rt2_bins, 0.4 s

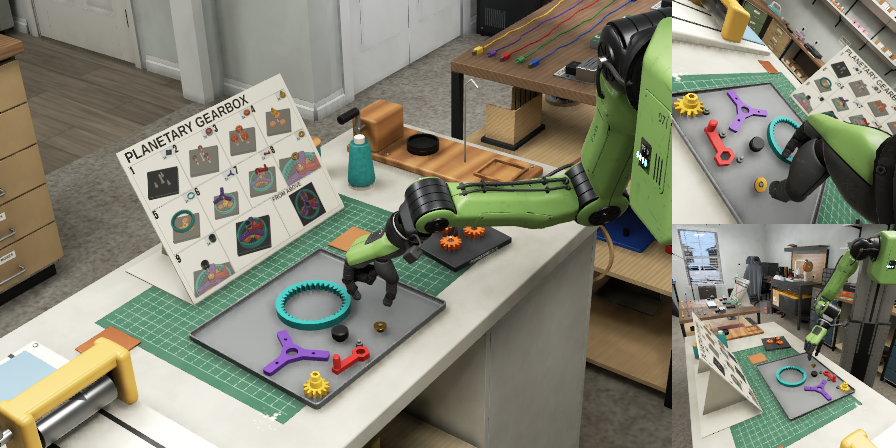R 427 -345 73, -4 -8 -100, 85 -52 0, 24, tips 15 20 125, 15 74 126, 7 44 74, -10 40 66. Base. Camera 640 1036 1060, -10 -85 -52, -99 15 -6

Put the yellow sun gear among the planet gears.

0 175 181 132 139 122 166 208 128 132 128 127 124 128 127 128 128 128 128 128 128 128 128
